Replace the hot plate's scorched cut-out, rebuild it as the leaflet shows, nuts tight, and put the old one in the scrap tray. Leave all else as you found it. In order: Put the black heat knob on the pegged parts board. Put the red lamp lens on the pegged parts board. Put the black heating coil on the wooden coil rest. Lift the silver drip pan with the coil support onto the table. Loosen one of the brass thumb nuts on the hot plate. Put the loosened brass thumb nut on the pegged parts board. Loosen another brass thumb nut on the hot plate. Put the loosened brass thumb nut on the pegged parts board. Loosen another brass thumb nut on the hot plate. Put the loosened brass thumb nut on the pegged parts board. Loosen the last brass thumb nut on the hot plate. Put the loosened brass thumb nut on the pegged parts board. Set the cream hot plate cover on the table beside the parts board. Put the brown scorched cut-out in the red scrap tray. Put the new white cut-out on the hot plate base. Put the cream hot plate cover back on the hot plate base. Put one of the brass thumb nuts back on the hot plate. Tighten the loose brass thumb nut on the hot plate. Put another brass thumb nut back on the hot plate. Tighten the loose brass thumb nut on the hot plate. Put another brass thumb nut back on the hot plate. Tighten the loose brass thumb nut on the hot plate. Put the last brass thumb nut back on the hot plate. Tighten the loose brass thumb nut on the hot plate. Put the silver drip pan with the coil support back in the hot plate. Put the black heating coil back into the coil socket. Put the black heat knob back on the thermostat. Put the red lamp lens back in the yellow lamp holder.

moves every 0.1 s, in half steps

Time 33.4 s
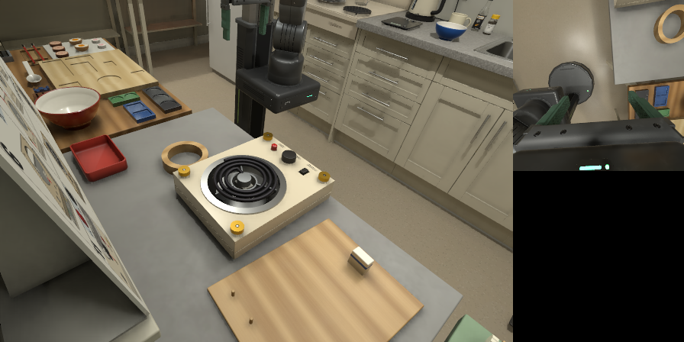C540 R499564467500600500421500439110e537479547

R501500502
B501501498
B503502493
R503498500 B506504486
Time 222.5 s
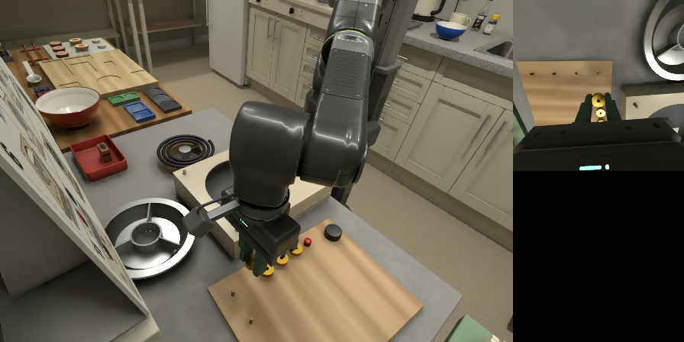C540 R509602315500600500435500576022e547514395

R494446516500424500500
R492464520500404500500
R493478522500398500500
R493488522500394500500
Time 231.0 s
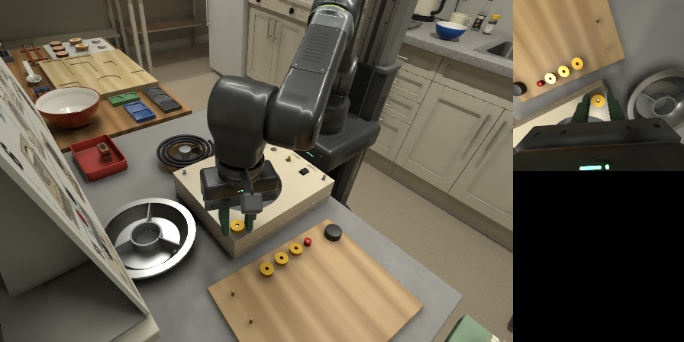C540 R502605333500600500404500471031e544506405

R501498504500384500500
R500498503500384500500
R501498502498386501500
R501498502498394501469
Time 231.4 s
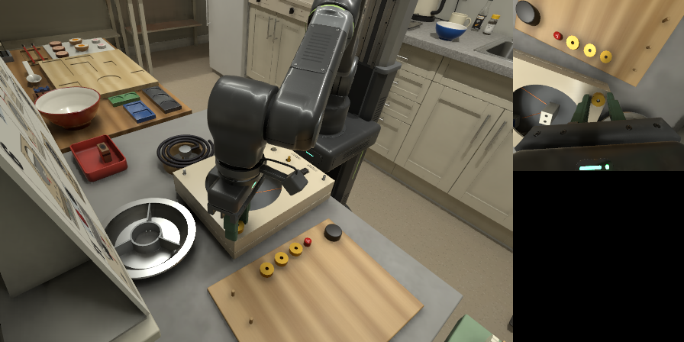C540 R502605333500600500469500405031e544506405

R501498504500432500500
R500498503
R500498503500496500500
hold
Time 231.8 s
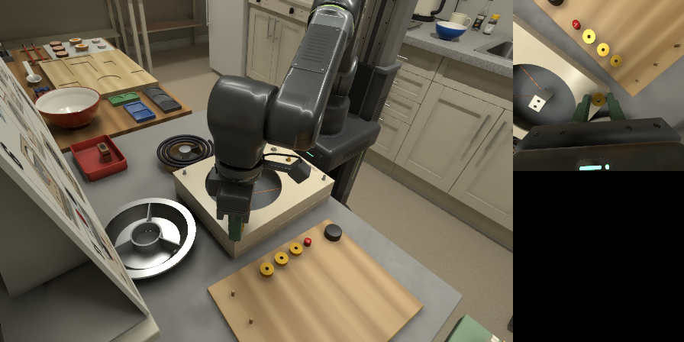C540 R502605334500600500489500401031e544506405

hold
hold
hold
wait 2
R500498503500548500500
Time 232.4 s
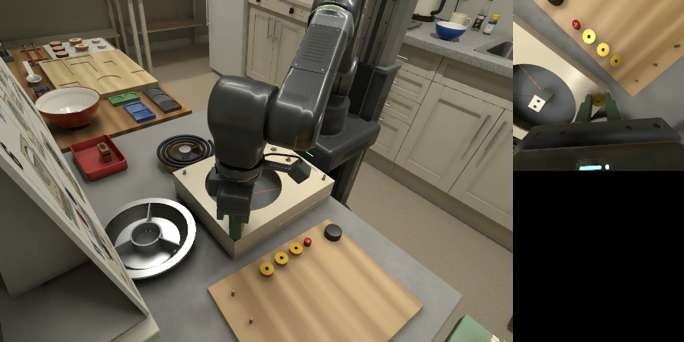C540 R502605333500600500489500401022e544506405

R500498503500596500500
R500498503500614500500
R500498503500614500500
R500498503500614500500
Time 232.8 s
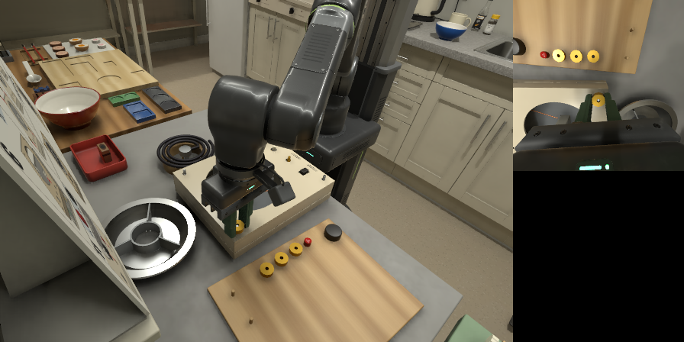C540 R502605334500600500423500436022e544506405

R500498503500616500500
R500498503500616500500
R500498503500614500500
R500498503500614500500
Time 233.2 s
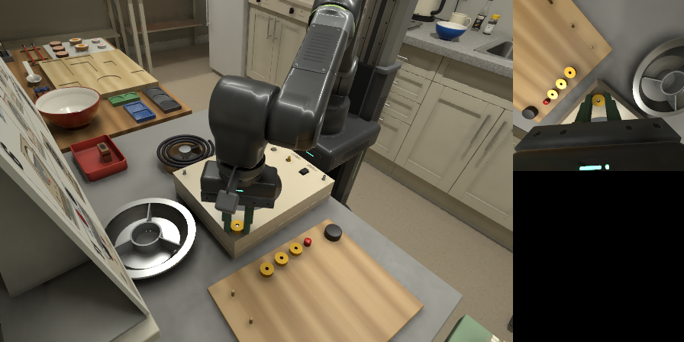C540 R502605334500600500401500517022e544505406

R500498503500616500500
R500498503500616500500
R500498503500614500500
R500496503500614500500
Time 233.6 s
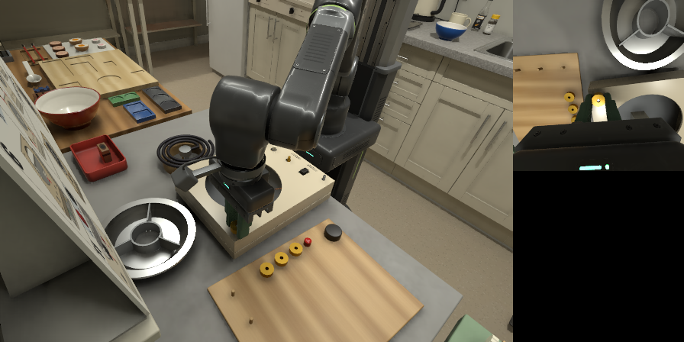C540 R502605334500600500439500580022e544505405

R500496503499616498500
R500496503499616498500
R500496503500614500500
R500496503500614500500
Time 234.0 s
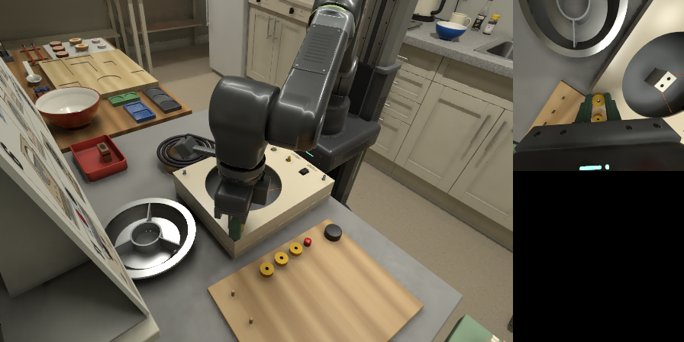C540 R502605333500600500531500595022e544506405

R500496503500616500500
R500496503500616500500
R500496503500614500500
R500496503500614500500
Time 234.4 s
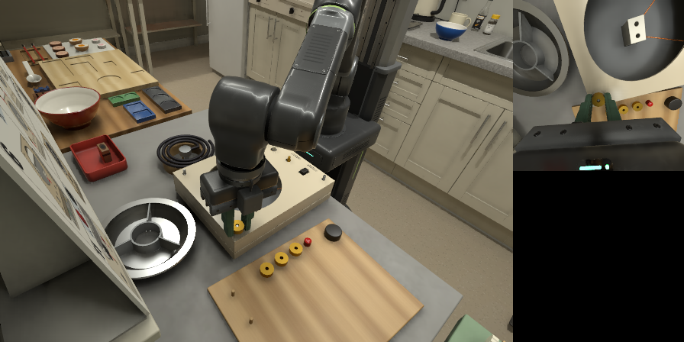C540 R502605333500600500592500539022e544506405

R500496503500608500514
R500496503500568500509
R500496503500524500500
hold
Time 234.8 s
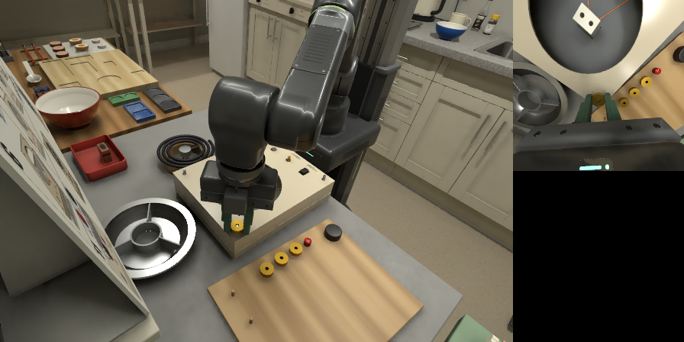C540 R502605333500600500599500489022e544506405

hold
hold
hold
hold
hold
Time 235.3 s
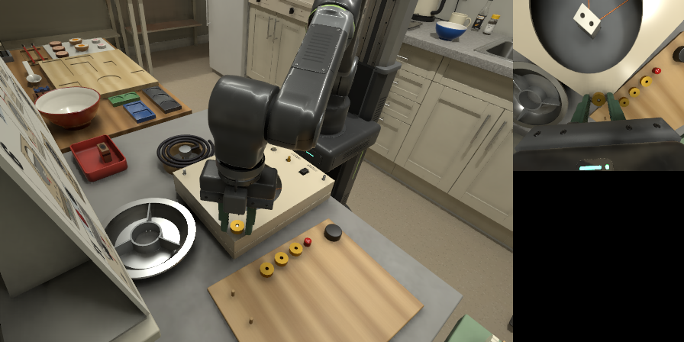C540 R501605333500600500599500489031e544506405

hold
R501500504500492500500
R501500504500452500500
R501498502500410500500
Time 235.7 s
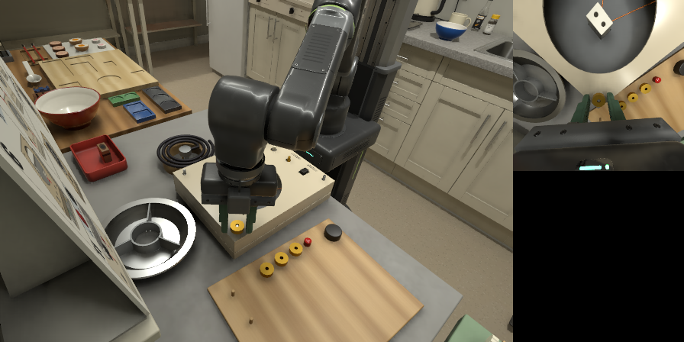C540 R502605334500600500600500504031e544506405

R501498502500390500500
R500498503500386500500
R500498503500386500500
R500498503499386498500
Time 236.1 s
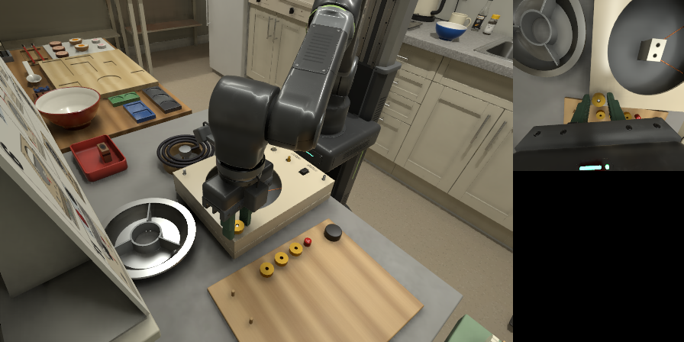C540 R502605333500600500556500583031e544506405

R501498502499384498500
R500498503500384500500
R501498504500386500500
R501498504500386500500
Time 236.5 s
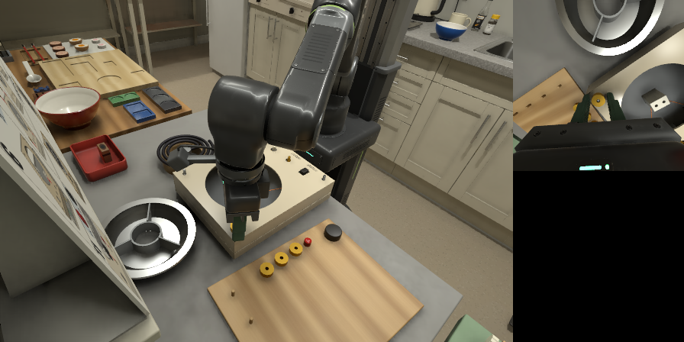C540 R502605334500600500474500597031e544506405

R500498503498384501500
R501498502498384501500
R501498502500386500500
R501498502500386500500
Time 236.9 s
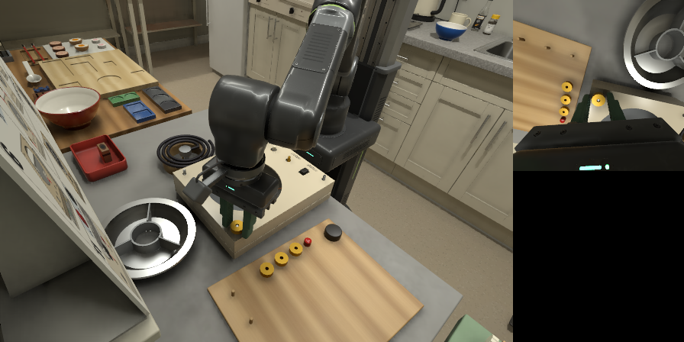C540 R502605333500600500410500544031e544505406

R500500503500386500500
R500498503500386500500
R500498503500384500500
R500498503498384501500
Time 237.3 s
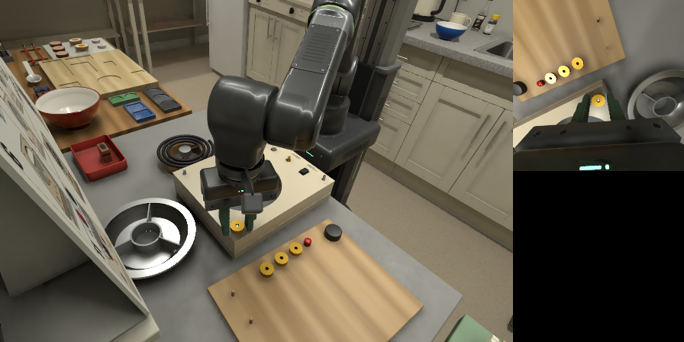C540 R502605333500600500408500460031e544506405

R500498503498386501500
R500498503500386500500
R501498502500384500500
R501498502500392500469
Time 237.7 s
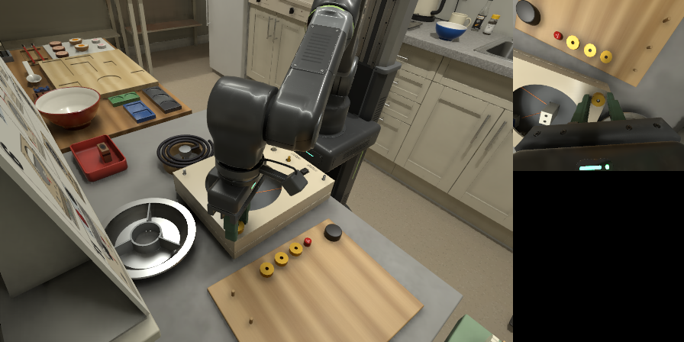C540 R502605333501600500460500408031e544506405

R501498504498434501500
R501498504498476501500
R500498503
hold
hold
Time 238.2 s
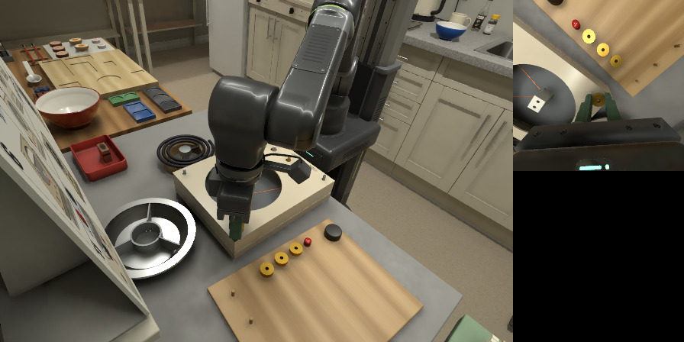C540 R502605333500600500489500401022e544505405

hold
hold
R500498503500548500500
R500498503500596500500
R500498503500614500500
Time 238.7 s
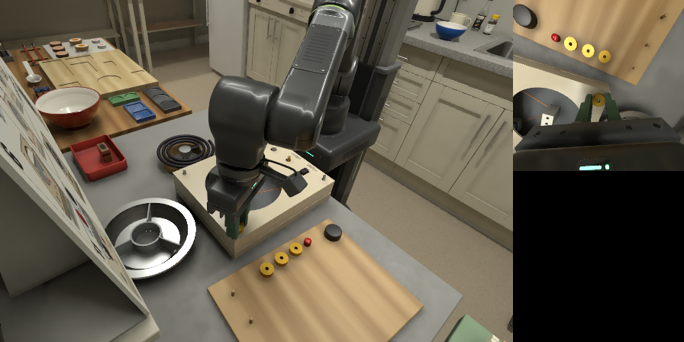C540 R502605333500600500447500415022e544505405

R500498503500614500500
R500498503500614500500
R500498503500614500500
R500498503500616500500
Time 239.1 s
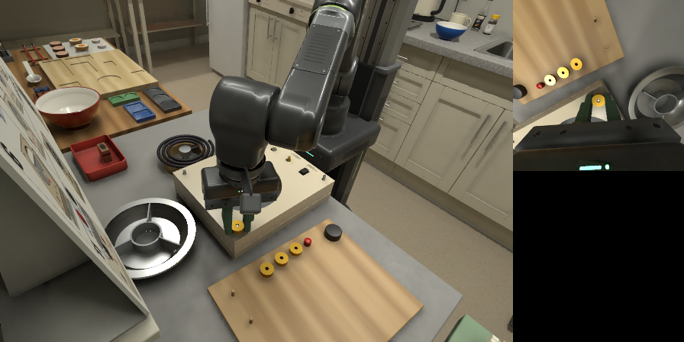C540 R502605334500600500401500485022e544506405

R500498503499616498500
R500498503499614498500
R500496503499614498500
R500496503499616498500
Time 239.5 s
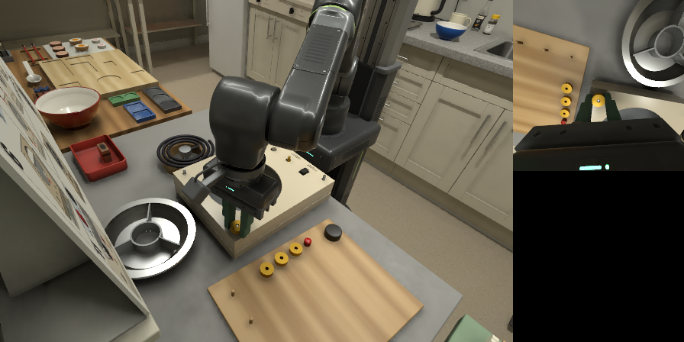C540 R502605334500600500417500556022e544506405

R500496503499616498500
R500496503499614498500
R500496503499614498500
R500496503499616498500
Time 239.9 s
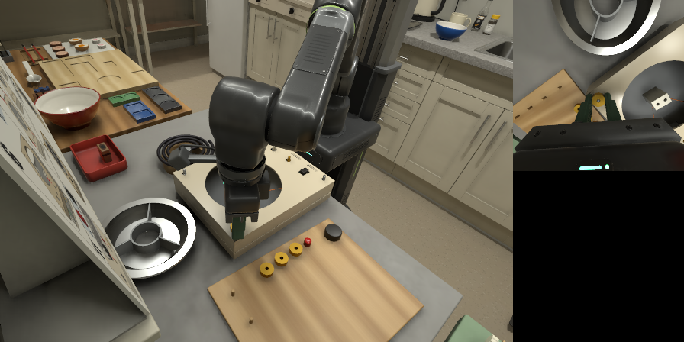C540 R502605333500600500499500600022e544506405

R500496503500616500500
R500496503500614500500
R500496503500614500500
R500496503500616500500
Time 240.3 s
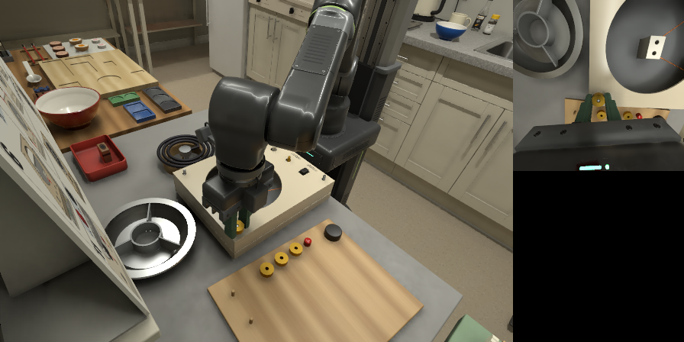C540 R502605333500600500567500574022e544506405

R500496503500616500500
R500496503500614500500
R500496503500606500514
R500496503500568500509
